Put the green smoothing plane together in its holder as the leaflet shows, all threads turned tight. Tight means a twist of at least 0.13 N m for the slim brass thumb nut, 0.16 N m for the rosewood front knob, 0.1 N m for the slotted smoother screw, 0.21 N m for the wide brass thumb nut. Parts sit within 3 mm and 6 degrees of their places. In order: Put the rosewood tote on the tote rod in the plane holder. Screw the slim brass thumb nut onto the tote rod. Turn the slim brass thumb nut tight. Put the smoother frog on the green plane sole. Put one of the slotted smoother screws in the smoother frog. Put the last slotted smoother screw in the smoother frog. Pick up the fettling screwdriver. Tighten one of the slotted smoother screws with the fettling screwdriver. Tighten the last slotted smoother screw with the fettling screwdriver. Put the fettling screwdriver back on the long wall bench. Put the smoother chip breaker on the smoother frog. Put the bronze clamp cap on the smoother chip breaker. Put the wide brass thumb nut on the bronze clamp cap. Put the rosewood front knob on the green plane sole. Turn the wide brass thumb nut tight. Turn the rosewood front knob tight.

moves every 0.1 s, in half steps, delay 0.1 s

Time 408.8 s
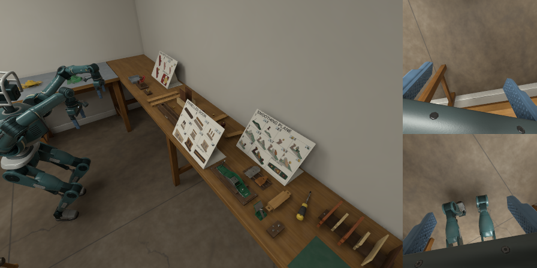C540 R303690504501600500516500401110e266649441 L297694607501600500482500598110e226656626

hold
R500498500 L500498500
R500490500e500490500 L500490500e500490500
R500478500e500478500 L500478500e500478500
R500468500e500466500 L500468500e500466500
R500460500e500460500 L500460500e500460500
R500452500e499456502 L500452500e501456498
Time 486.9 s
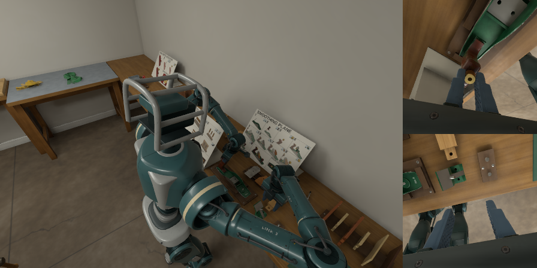C540 R576696364500600500555500416050e572632291 L534712445482595526434507426016e499627480

L501500503479604529500e496504505
L499500502479606529500
L499500502479606529500
L499500502479604529500
L501500503479604529500
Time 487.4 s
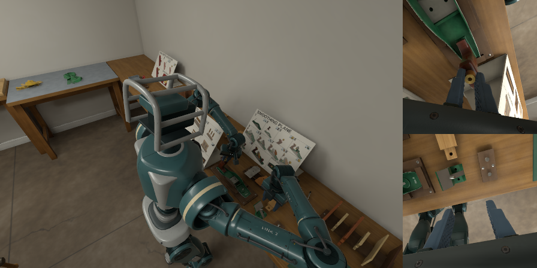C540 R575696364500600500555500416050e572632291 L534712445482595525404477517016e498629482

L501500503479604529500e500500500
L499500502480606527500
L500500500480606527500
L499500502480604527500
L500500500479604529500
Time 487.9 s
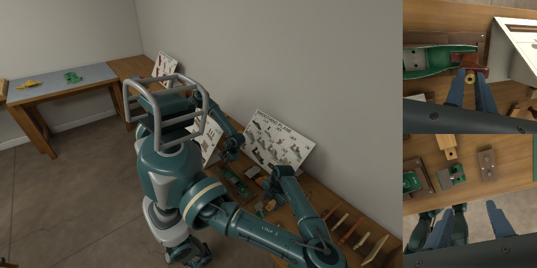C540 R576696364500600500555500416050e572632291 L534712445482595525471470591016e498631482

L500500500481606529500
L500500500482598526500
L500500500488560517500
L500500500496522505500
hold
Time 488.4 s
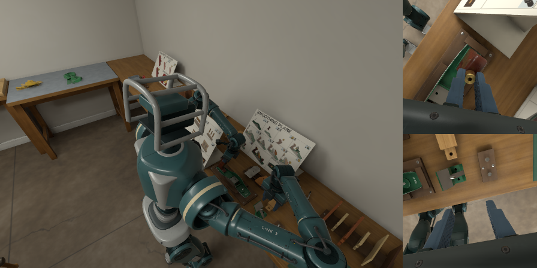C540 R575696365500600500555500416050e572632291 L534712445481595525555489583016e497633483

hold
L500500500500500500510
L500500500500500500507
hold
hold
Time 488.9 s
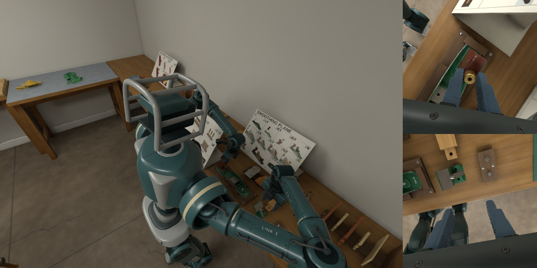C540 R575696365500600500555500416050e572632291 L534712445482595525556489582025e497633483

L500500500501492498500
L500500500508456488500e501492498
L499502502516416478500
L500502500520398473500
L500502500521394471500
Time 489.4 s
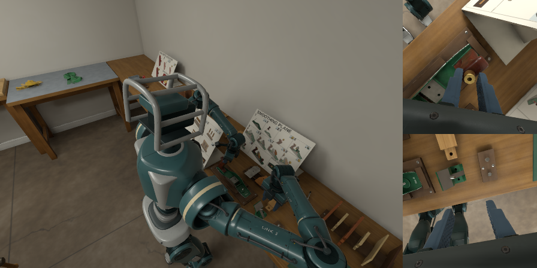C540 R575696365500600500555500416050e572632291 L534712445482595525526480594023e498632483

L501500503521394471500e501490496
L499500502521394471500
L500500500521394471500
L500500500521394471500
L500500500521394471500
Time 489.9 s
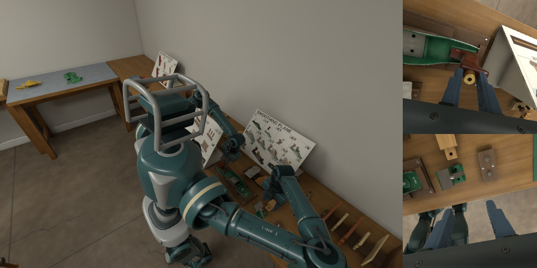C540 R575696365500600500555500416050e572632291 L534712445482595526430469564023e498630482

L500500500519394471500e501490496
L500500500519394471500
L500500500521394471500
L500500500521394471500
L500500500521394471500
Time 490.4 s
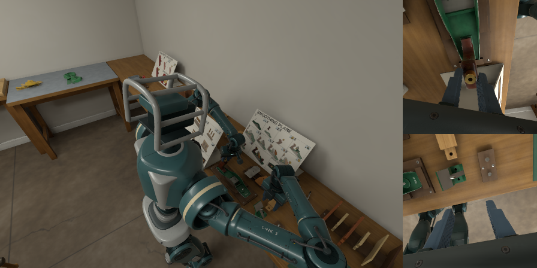C540 R575696365500600500555500416050e572632291 L534712445482595526406490469023e498629481

L500500500521394471500e502488494
L500500500521394471500
L500500500521394471500
L498500499520394473500
L498500499520394473500e503486492
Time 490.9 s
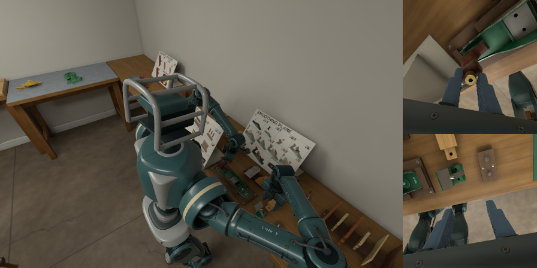C540 R575696364500600500555500416050e572632291 L534712445482595526477521405023e499626480

L500500500521394471500
L500500500521396471500
L500500500521396471500
L500500500521394471500
L500500500521394471500
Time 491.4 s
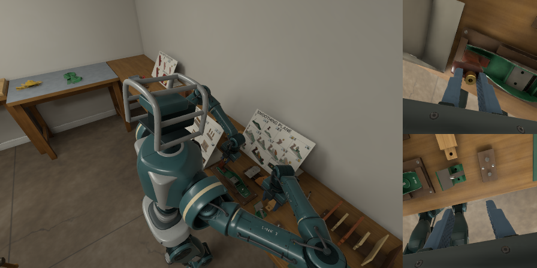C540 R575696365500600500555500416050e572632291 L534712445482595525579530446023e499623478

L500500500521394471500e504484489
L500500500520400475500
L501500498512438485500
L500500500505478493500
hold
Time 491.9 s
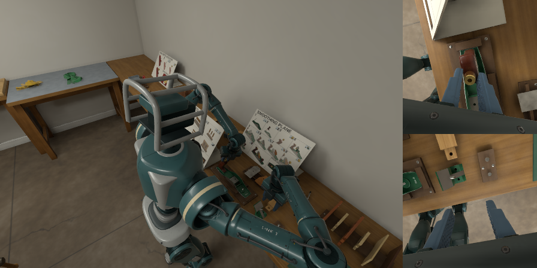C540 R575696364500600500555500416050e572632291 L534712445481595525597514520023e500620476

hold
L500500500499502502492
hold
L500500500500500500492
hold
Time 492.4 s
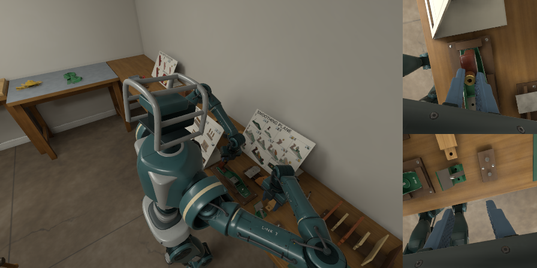C540 R575696365500600500555500416050e572632291 L534712445481595525597513521017e500620476

L500500500497508501500
L500500500492544512493
L500500500484584522500
L500500500480604527500
L500500500479606529500
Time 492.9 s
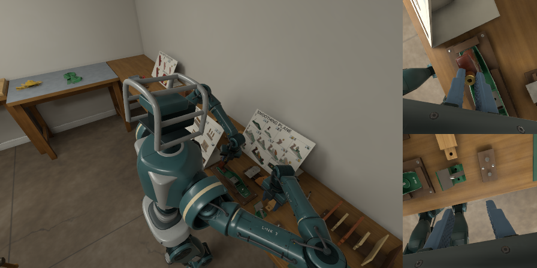C540 R576696365500600500555500416050e572632291 L534712445482595525597522488016e499622477

L500500500479606529500
L500500500479606529500e498508506
L500500500479606529500
L498500499479606529500
L498498499479606529500
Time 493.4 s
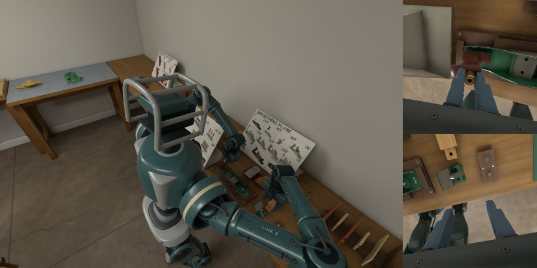C540 R576696364500600500555500416050e572632291 L534713445482595526533530411016e499625479

L499498502479606529500
L499498502478606531500
L499498502479606529500e499506502
L499498502479606529500
L499498502479606529500
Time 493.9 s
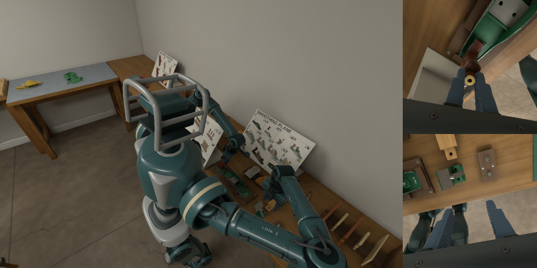C540 R576696364500600500555500416050e572632291 L534713445482595525428505431016e498628481

L499498502479606529500
L499498502479606529500
L499498502479606529500e500502500
L499498502479606529500
L499498502479606529500
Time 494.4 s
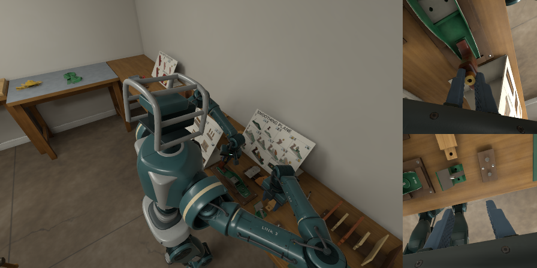C540 R576696365500600500555500416050e572632291 L534713445482595525407475526016e498630482

L501498503479606529500
L501498503479608529500
L501500503479608529500e500500500
L502500501480606527500
L502500501480606527500
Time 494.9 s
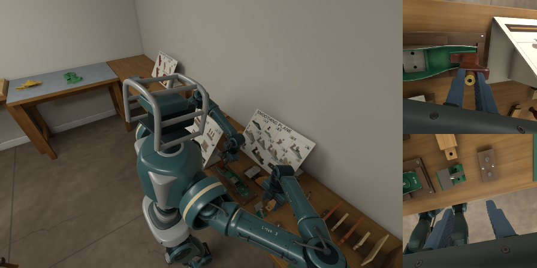C540 R575696365500600500555500416050e572632291 L534713445482595525472471591016e498632482

L502500501479606529500
L500500500482600527500
L500500500488562517500
hold
hold
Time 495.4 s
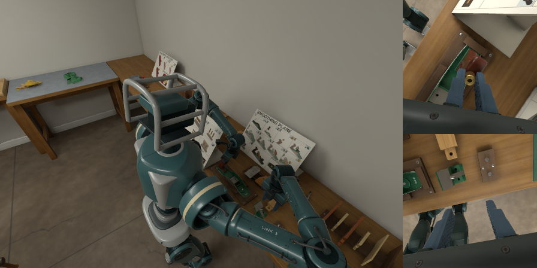C540 R575696365500600500555500416050e572632291 L534713445482595525557489581016e497633483

L500500500500500500500
L500500500500500500510
L500500500500500500507
hold
hold
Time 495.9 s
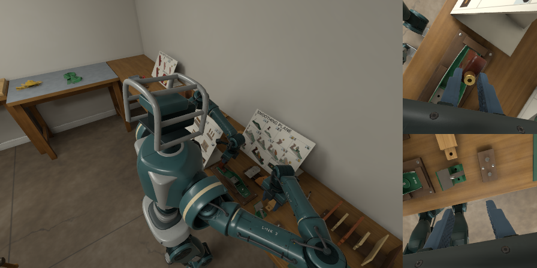C540 R575696365500600500555500416050e572632291 L534713445482595526558489581025e497633483

L501500498501494498500
L500500500508456488500
L500500500516416478500e501492498
L500500500520398473500
L500500500521394471500
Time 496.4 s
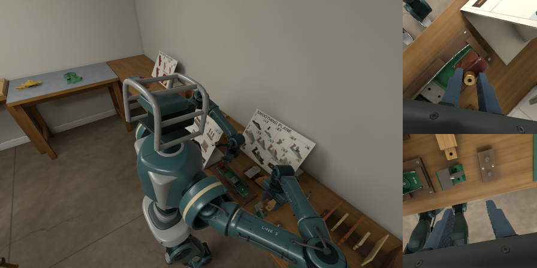C540 R575696365500600500555500416050e572632291 L534713445482595525528480594023e498632483

L500500500521394471500
L500500500521394471500e501492498
L500500500519394471500
L500500500519394471500
L500500500521394471500e501490496
